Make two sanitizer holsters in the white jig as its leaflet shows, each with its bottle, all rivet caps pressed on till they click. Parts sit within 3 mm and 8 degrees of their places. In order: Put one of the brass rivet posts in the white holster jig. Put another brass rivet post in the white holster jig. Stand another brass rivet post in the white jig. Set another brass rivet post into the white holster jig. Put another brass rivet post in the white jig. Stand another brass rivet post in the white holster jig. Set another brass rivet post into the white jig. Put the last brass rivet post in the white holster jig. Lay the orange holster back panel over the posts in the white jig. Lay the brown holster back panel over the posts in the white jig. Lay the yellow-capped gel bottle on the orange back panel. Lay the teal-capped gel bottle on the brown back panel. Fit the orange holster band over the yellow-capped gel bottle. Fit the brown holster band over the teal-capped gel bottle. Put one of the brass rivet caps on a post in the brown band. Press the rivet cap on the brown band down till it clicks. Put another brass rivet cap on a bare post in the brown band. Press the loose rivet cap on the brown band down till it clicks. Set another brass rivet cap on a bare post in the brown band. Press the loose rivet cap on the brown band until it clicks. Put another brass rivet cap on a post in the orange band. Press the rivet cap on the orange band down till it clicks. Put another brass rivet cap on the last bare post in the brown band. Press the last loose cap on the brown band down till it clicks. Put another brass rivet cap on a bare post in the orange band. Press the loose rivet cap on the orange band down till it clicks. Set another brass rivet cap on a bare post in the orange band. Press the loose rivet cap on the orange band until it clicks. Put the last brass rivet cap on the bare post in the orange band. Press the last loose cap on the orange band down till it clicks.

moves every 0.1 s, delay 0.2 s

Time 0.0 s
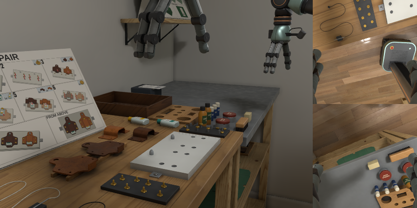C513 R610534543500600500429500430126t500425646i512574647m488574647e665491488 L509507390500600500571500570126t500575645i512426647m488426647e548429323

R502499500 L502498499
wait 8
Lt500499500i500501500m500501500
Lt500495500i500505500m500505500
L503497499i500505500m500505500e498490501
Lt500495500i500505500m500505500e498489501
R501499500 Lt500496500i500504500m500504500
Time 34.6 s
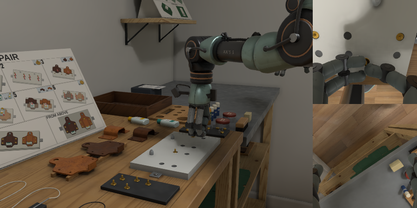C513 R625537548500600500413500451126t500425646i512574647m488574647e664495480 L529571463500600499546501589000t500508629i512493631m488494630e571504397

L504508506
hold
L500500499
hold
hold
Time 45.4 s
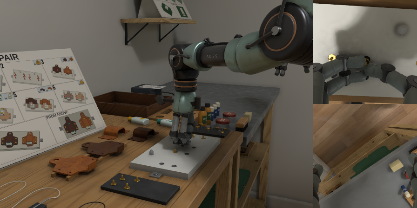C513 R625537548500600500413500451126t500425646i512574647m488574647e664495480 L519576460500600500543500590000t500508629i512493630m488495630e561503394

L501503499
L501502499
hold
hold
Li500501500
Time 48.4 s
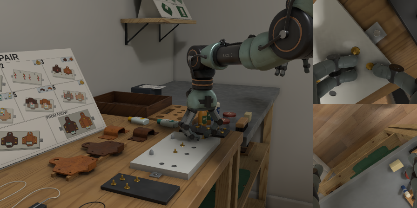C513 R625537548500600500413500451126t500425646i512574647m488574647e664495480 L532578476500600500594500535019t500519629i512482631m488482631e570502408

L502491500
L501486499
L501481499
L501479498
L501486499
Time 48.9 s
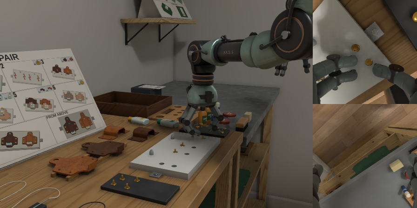C513 R625537548500600500413500451126t500425646i512574647m488574647e664495480 L532574476500600500594500535019t500519629i512482631m488482631e571502408

hold
hold
L500499499
L499499498t500495501i500504500m500504500
L495499490t500494501i500505500m500505500
L489500481500499500500t500495500i500505500m500505500
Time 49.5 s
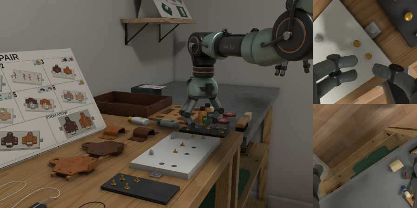C513 R625537548500600500413500451126t500425646i512574647m488574647e664495480 L532569476500600500594500535019t500519629i512482631m488482631e571503407

L481501469500497500500t500496500i500505500m500505500
L476501461500496500500t500502500i500501500m500501500
L472501455500495500500t500500499i500501499m500501499
L471501454501494500500t500498500i500502500m500502500
L470501453500493500500t500499499i500501499m500501499
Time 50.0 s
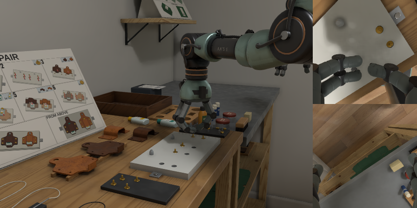C513 R625537548500600500413500451126t500425646i512574647m488574647e664495480 L525570464500600499592500539007t500513630i512489631m488489631e566504396

L471501454500493500500i500501500m500501500
L472501455500493500500t500499500i500501500m500501500
L472501455500493500500t500499500
L471501455500493500500
L472501454500493500500t500499500
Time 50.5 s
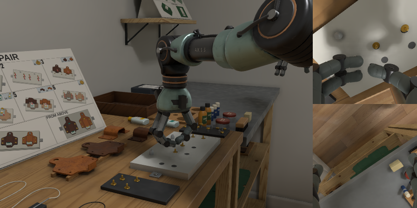C513 R625537548500600500413500451126t500425646i512574647m488574647e664495480 L509571440500600500587500550006t500512629i512490630m488490630e551499373

L472501454500494500500
L473501455500495501500
L474502457500495501500
L476502461500496500500
L483505473500498500500
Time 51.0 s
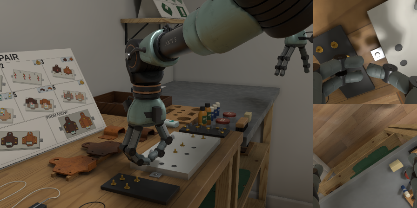C513 R625537548500600500413500451126t500425646i512574647m488574647e664495480 L494572416500600500580500560004t500511629i512490630m488490630e538486355

L492507485500499500500
L498505493
hold
hold
hold
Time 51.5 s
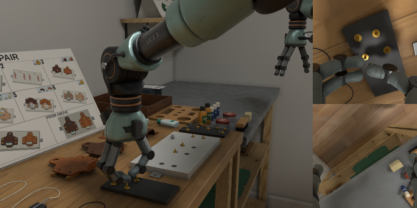C513 R625537548500600500413500451126t500425646i512574647m488574647e664495480 L485575403500600500578500563003t500511629i512490630m488490630e534480351

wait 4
L502498500
hold
hold
hold
L501503500
L502507499
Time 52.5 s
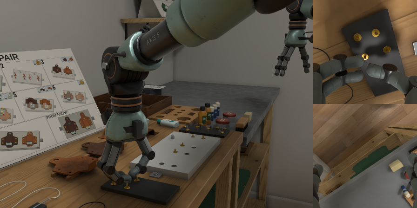C513 R625537548500600500413500451126t500425646i512574647m488574647e664495480 L486575403500600500578500563003t500511629i512490630m488490630e534480350

L502508499
L501507499
L501506500
L501504500
hold
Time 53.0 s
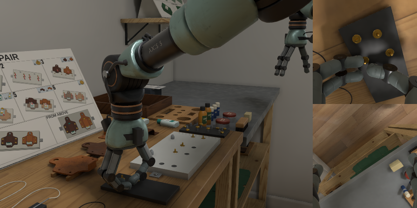C513 R625537548500600500413500451126t500425646i512574647m488574647e664495480 L486578403500600500578500563003t500511629i512490630m488490630e535483352

L502500499
hold
hold
hold
Lt500496500i500505500m500505500
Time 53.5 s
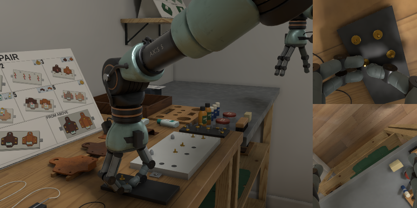C513 R625537548500600500413500451126t500425646i512574647m488574647e664495480 L486580403500600500578500563003t500511629i512491630m488490630e536484353

hold
Lt500496500m500505500
Lt500501500i500500499m500499500
Lt500500499i500501499m500499500
Lt500499499i500502499m500500499
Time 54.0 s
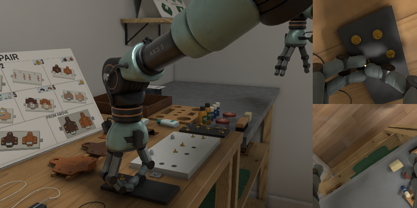C513 R625537548500600500413500451126t500425646i512574647m488574647e664495480 L486580403500600500578500563000t500508630i512493631m488495630e536484353

L501498500m500501500
L501496500
L501492500
L501485500
L505480505500499500500
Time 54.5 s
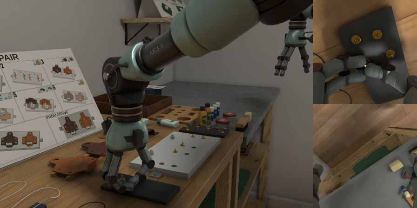C513 R625537548500600500413500451126t500425646i512574647m488574647e664495480 L486579403500600500578500563000t500509629i512493631m488495630e536483353

L514482515500497500500
L522486527500495500500
L529493536500492500500
L533497541500490500500
L535499544500489500500
